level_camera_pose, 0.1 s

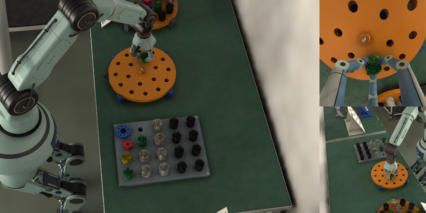R -26 1572 1241, 1 100 1, -56 -1 83, 27, tips 0 -20 145, 19 11 145, -19 12 145. Base. Camera 1649, 2 85 53, 100 -3 0
R494893560501600501444499583027t500500500i500500500m500500500 B500500500

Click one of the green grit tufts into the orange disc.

R494895560500600501444500583012t500520489i474485483m526485483
